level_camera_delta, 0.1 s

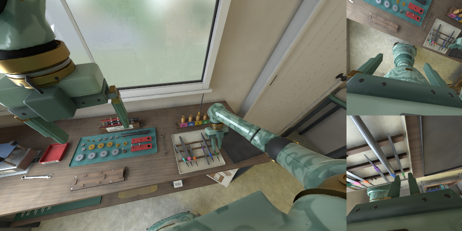R 245 597 319, 11 86 -49, 98 -1 19, 21. L -162 193 144, 0 100 1, 95 -1 31, 110. Base. Camera 1349, 0 73 69, 100 0 0

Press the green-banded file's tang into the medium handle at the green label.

R497510501499501500495 L500500500
